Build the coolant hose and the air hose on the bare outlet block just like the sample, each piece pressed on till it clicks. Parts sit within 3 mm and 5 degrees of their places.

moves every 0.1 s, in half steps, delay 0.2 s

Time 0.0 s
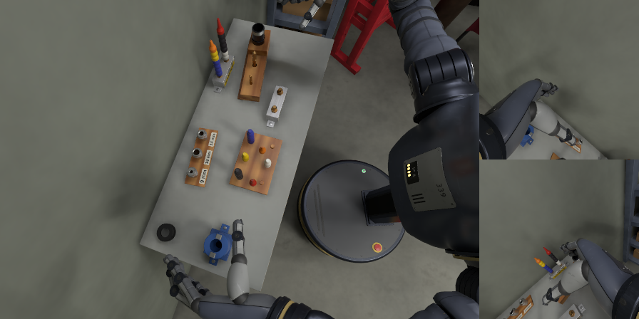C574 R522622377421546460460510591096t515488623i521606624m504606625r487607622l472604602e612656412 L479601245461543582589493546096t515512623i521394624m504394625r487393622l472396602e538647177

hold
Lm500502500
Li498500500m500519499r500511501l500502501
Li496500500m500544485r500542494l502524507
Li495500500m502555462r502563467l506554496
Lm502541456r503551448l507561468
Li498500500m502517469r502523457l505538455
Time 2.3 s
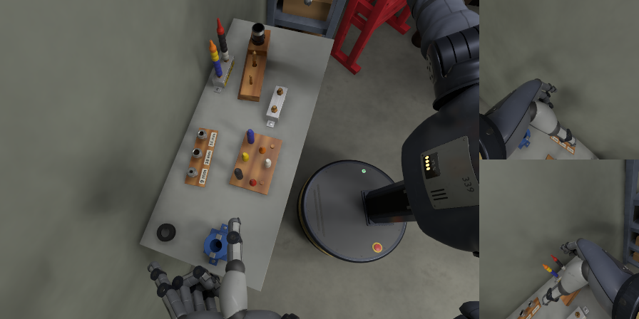C574 R522606377421546460460510591096t515488623i521606624m504606625r487607622l472604602e612639411 L479584245461543582589493546072t515512623i515395624m506456575r490460566l479461560e538630177

L510524512498504501500t500497501i500503501
L519552526496508501500t500489501i500511501
L525574537493510501500t500489501i500511501
L527584543493512501500t500487500i500513500
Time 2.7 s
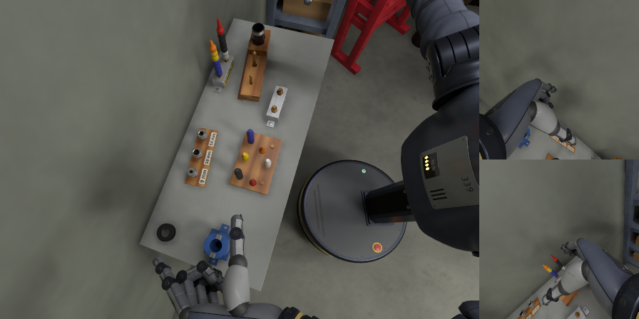C574 R522605377421546460460510591096t515488623i521606624m504606625r487607622l472604602e612639412 L481589248464544582590494543065t515508624i515399625m506456575r490460566l479461560e539634177

L529590546493514501500t500489500i500513500
L531590545493514501500t500489500i500506500
L531590545493512501500i500506500
L531590545493512501500t500494500i500506500m500500499
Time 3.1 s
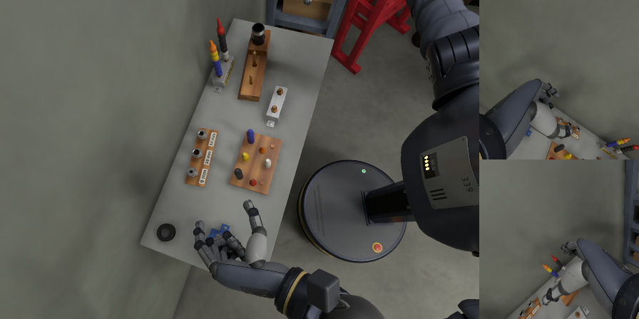C574 R522605378421546460460510591096t515488623i521606624m504606625r487607622l472604602e612639412 L488609257471548583594497535042t515493624i516415625m506456575r490460566l479461560e543647177

L531590547493514501500t501482498i501520498m500500497r500500497l500500498e528548500
L531590547493514501500t500494500i500507500m500500499r500500499l500501500
L531590545493514501500t499504500i499494500m500500501l500500501
L531588545493514501500t499510501r500500501l500500501
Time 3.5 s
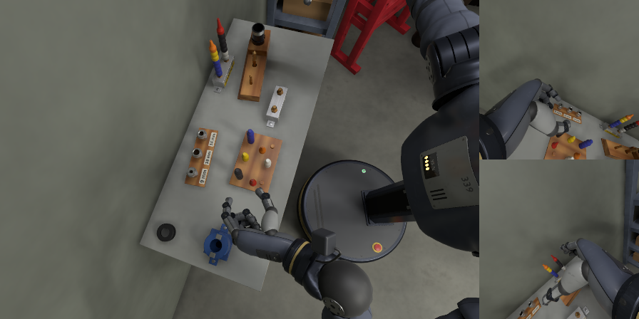C574 R522605377421546460460510591096t515488623i521606624m504606625r487607622l472604602e612639412 L495629268479553582597499526021t516479624i516429624m506456573r490460565l479461558e550658177

L531588545493512501500r500500501
L529590546493512501500i500498500
L531590547491514502500e532538510
L531588545493512501500e529532510
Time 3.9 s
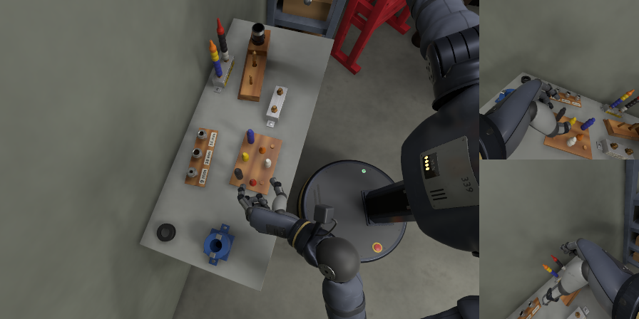C574 R522605377421546460460510591096t515488623i521606624m504606625r487607622l472604602e612639412 L502649278487557581599501516037t515489625i515418625m506456574r490460566l478461560e557668180

L526576538494510502500
L520560531496510501500
L511534517
hold
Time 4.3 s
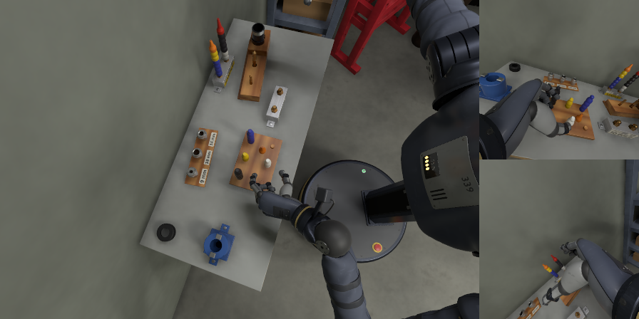C574 R522605377421546460460510591096t515488623i521606624m504606625r487607622l472604602e612639412 L508666286493561579600503507037t515489625i515418625m506456574r490460566l478461560e562675183

hold
hold
hold
L497512513t500495500i500504500
L496526527i500505500
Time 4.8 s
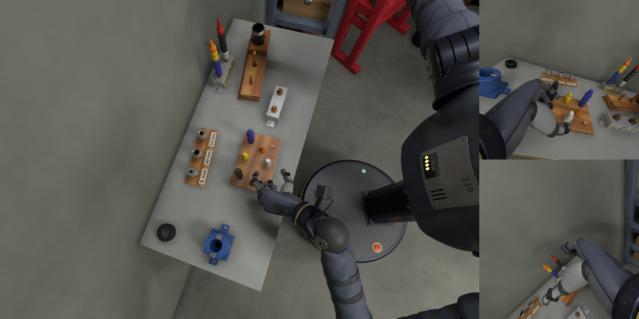C574 R522605377421546460460510591096t515488623i521606624m504606625r487607622l472604602e612639412 L508668287493561579600502506037t515489625i515418625m506456574r490460566l478461560e563675183

L497530531t500495500i500505500
L495528529t500496500i500505500
L496526527t500496500i500505500
L499522521t500496500i500504500
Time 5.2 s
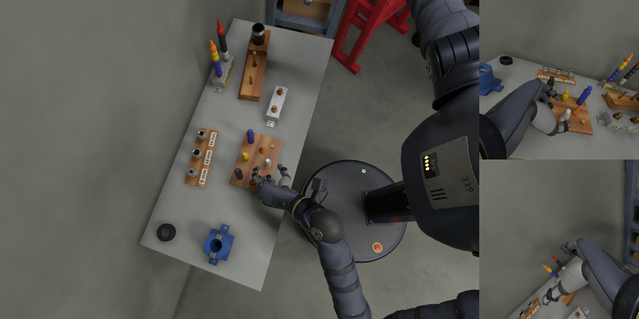C574 R522605378421546460460510591096t515488623i521606624m504606625r487607622l472604602e612639412 L507673293493561579600502506029t515483625i515423625m506456574r490460566l478461560e563679188

L500516516t500496500i500504500
L498510510t500495500i500504500
L498504504t500495500i500504500
Lt500495500i500504500
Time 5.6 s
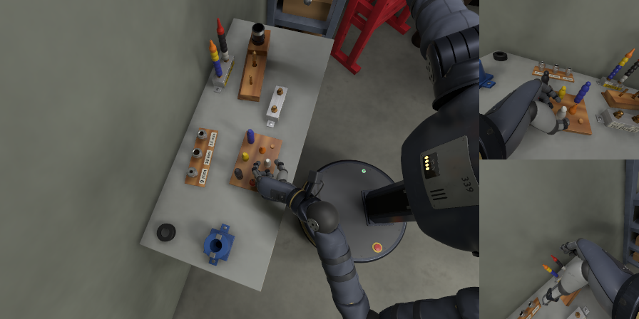C574 R522605378421546460460510591096t515488623i521606624m504606625r487607622l472604602e612639412 L507677297493561579600502506021t515479625i515428625m506456574r490460566l478461560e564681192

Lt500495500i500504500
Lt500495500i500504500
Lt500495500i500504500
L500500500t500495500i500504500
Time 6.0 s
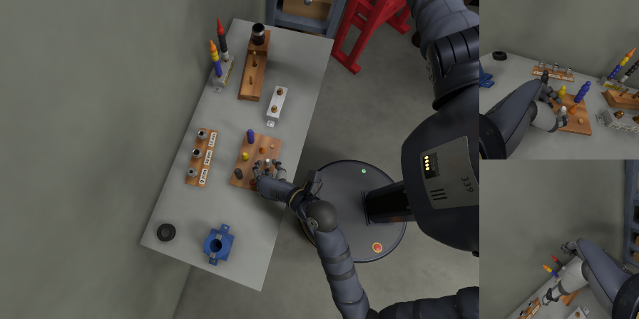C574 R522605377421546460460510591096t515488623i521606624m504606625r487607622l472604602e612639412 L506677297493561579600502507013t515472625i516433625m506456574r490460566l478461560e564681192

Lt500495500i500504500
Lt500495500i500504500
Lt500494500i500505500
L500498500t500494499i500505500
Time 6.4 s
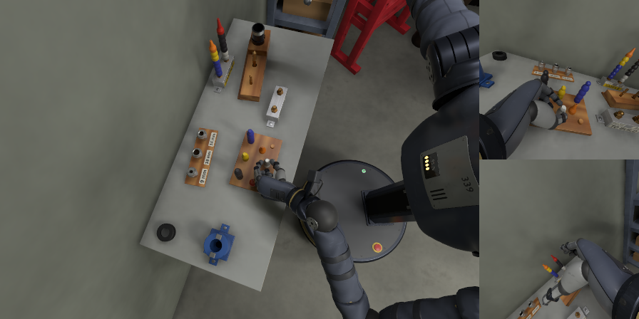C574 R522605377421546460460510591096t515488623i521606624m504606625r487607622l472604602e612639412 L506677297493561579600502507005t515467625i516437625m506456574r490460566l478461560e564681192

L500484500t500498499i500502500
L500464503t500493498i501506498m500500499r500500499
L503446516498504501500t501489496i502511496m500500497r500500497l501500497e461480516
L508436535498508501500t501491497i501508497e450474530
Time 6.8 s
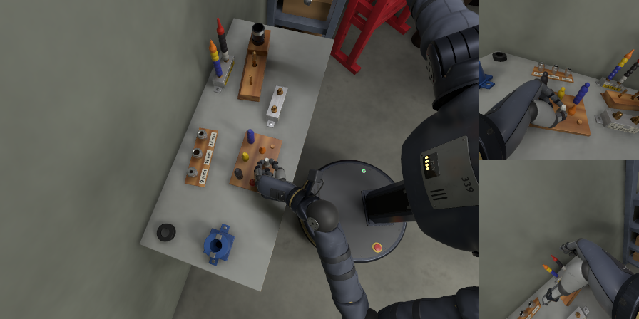C574 R522605377421546460460510591096t515488623i521606624m504606625r487607622l472604602e612639412 L507673297493561579600502507002t515465625i516439626m506456574r490460566l478461560e562680193

R500500500 L512444562500514500500t501493498i501505498m500500497r500500497e446476551
L514456584500520500500m500500497r500500497l500500498e449476567
L516464593500522500500m500500497l500500498e454476573
L517466594500522500500i501507498m500500497r500500497l500500498e458472575
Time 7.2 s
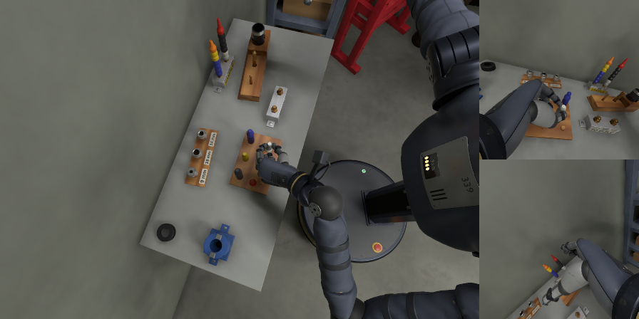C574 R522605377421546460460510591096t515488623i521606624m504606625r487607622l472604602e612639412 L509663307500561579600503498001t515464624i516440625m506456571r490460563l479461557e554676199

L517466594500522500500t501492498i501508498m500500497l501499498
L517466594500522500500t501490497i501510497m500500497r500499497l501499498
L517470594500522500500t501489496i501511496m500500497l500499498e463452566
L517480594500522500500t502487496i502512496m500500497r500499498l500499498e453430550
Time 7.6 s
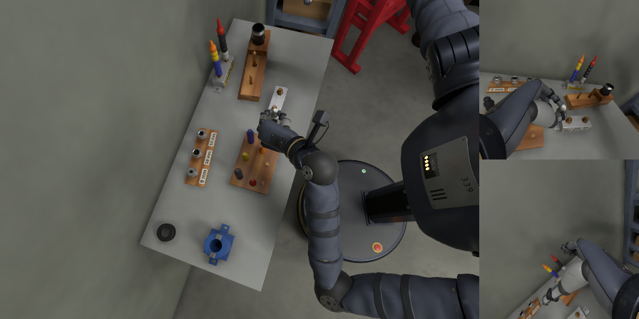C574 R522605377421546460460510591096t515488623i521606624m504606625r487607622l472604602e612639412 L513654331515561577598503479001t515464624i516440625m506456567r490460559l479460554e542668220

L514506591500522500500t502486495i502513495m500500497e456426538
L514532581502518499500m500499498r500499499l500499499e467436532
L510546556502512499500l500499499e481458521
L504546530501508502500i502513496r499499499e492480509
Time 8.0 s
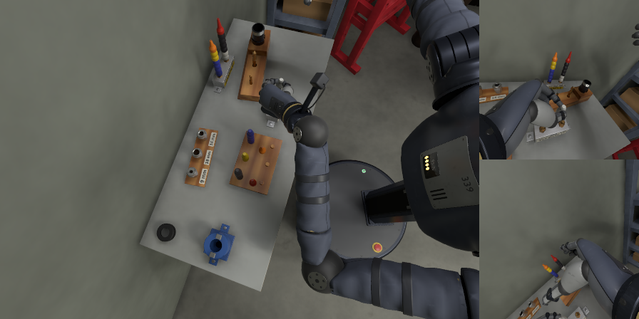C574 R522606377421546460460510591096t515488623i521606624m504606625r487607622l472604602e612639412 L517655351527562574593502464000t515463624i516440625m506455563r490459557l479459552e534653230

L500530510e498496501
Lt502489496i502511496r500499499e499498498
Lt501493498i501507498
L500500500t501495498i501506498r500499500
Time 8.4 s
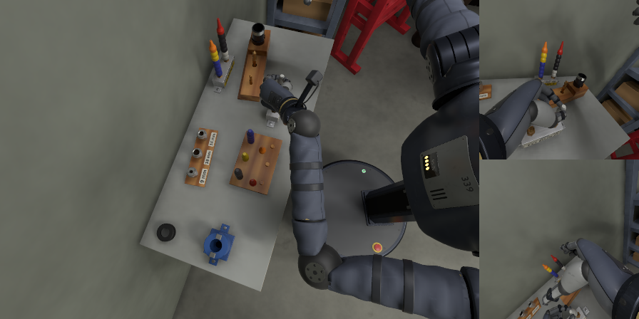C574 R522605377421546460460510591096t515488623i521606624m504606625r487607622l472604602e612639412 L518662356530561573592503460001t515463624i516440625m506455563r490458556l478458551e532651232

Lt501494498m500501501r500500501l500501501
L502508499t501493498i501507498
L503516497e498496494
L503518497e494490492
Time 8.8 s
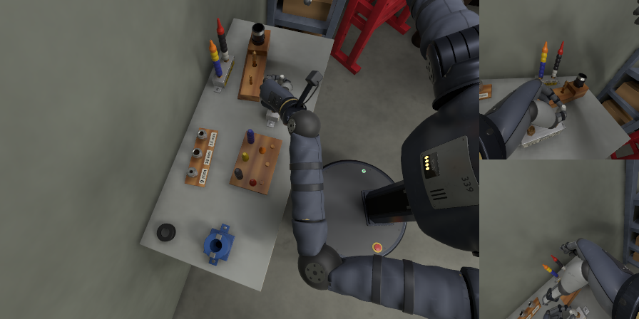C574 R522605378421546460460510591096t515488623i521606624m504606625r487607622l472604602e612639412 L518662356530561573592503460001t515464624i516440625m506455564r490458557l478459552e533651231

L500516497e495492494
L499516498e496494495
L500514500e497494497
L500516500e497494497
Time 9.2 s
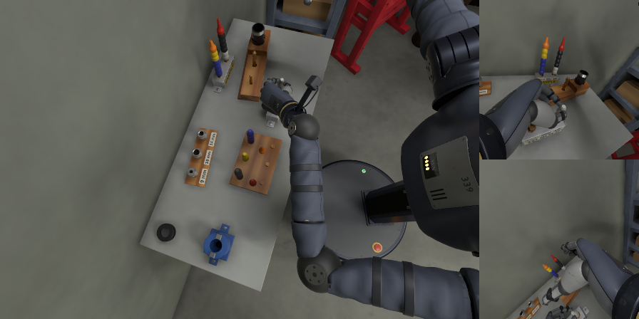C574 R522605377421546460460510591096t515488623i521606624m504606625r487607622l472604602e612639412 L518666355530561573592503460001t515464624i516440625m506456564r490458557l478459552e532649230

L499518498e497494497
L500522497e500502497
L500530497499500498500t500492498i501508498
L502538499t499490497i501510497m500499499r500499499l501499499
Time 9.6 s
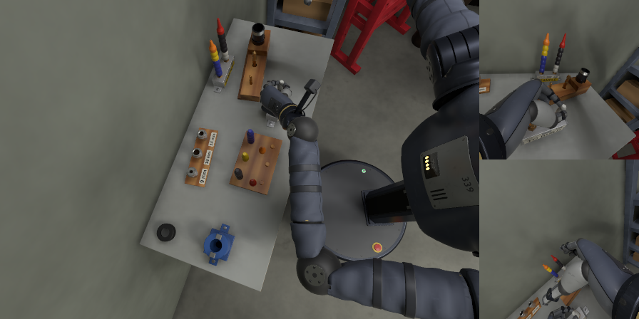C574 R522605377421546460460510591096t515488623i521606624m504606625r487607622l472604602e612639411 L518669355529561574592504460001t517464624i516440625m506456564r490458557l478459552e531648229

L500542500i501509497
L501540502t495493498i500507498m500500501r500500501l501500501
L501536502t495493498m500501503r500501502l500501502
L501518504m500501504r500501503l500501503
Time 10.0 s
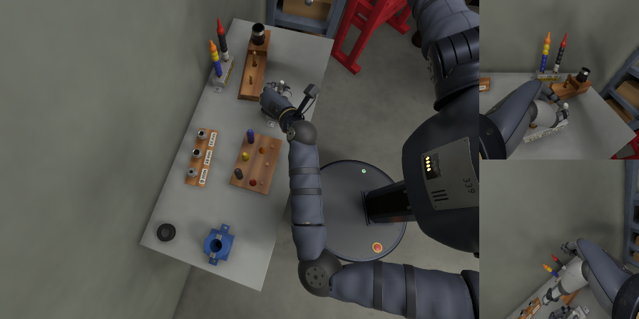C574 R523605377420546460460510591096t515488623i521606624m504606625r487607622l472604602e612639411 L518670354529560575592505460002t522463624i516438625m506455563r490457557l479458551e532650229

L501494507l500501502
L501482507t493490497i502511497
L501476507t496488496i502512496
L501482504t501487496
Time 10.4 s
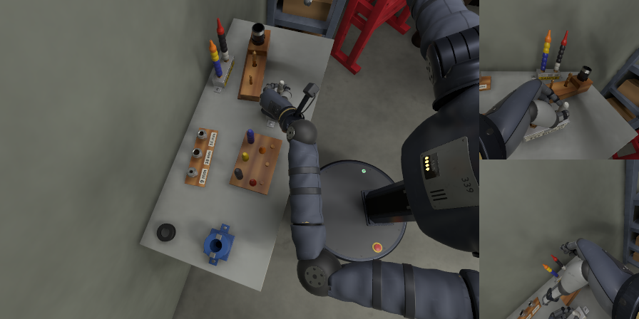C574 R522606377421546460460510591096t515488623i521606624m504606625r487607622l472604602e612639412 L518670355530561573592503460003t518465625i515438626m506456567r490458560l478460554e531649229

Lt504487496i501509498m500500499r500500499l500500499
Lt506486495i501509497
Lt506484495i501510497l500499499
Lt505488496i501508497m500500499
L501494502t501496499i500503499m500499500l501500500
L501496502t500501500i500499500m500500501l500501501
L501498502t500503500i500498500m500500501
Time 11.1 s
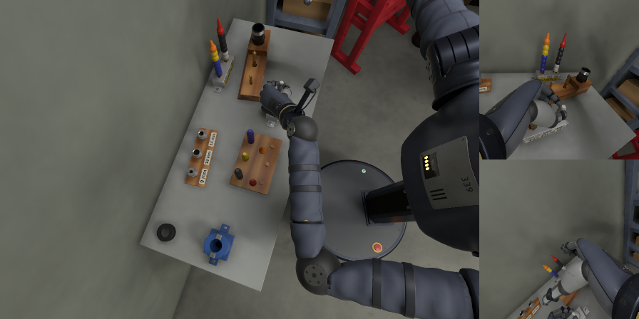C574 R522605377421546460460510591096t515488623i521606624m504606625r487607622l472604602e612639412 L518668355530562573592502460001t516464625i516440625m507456566r490458559l479459553e531648230

Lt500503500i499497500
L499502498t500504500i499496500
L497498493t500513500i500488500m500501503r500500502l500500502
L490484475500498500500t500520500i500481500m500501505r500500504l501501504e487476474
L482468453500496500500t500518500m500500505l501501504e482464453
